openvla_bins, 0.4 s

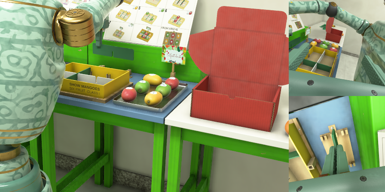R -210 -245 1891, -3 92 38, 44 -33 83, 3. L -567 -368 1608, 96 18 -20, -25 32 -91, 110. Base. Camera 1334, 4 -94 -34

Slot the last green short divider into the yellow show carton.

134 134 100 125 180 150 1 128 128 128 128 128 128 255 128 128 128
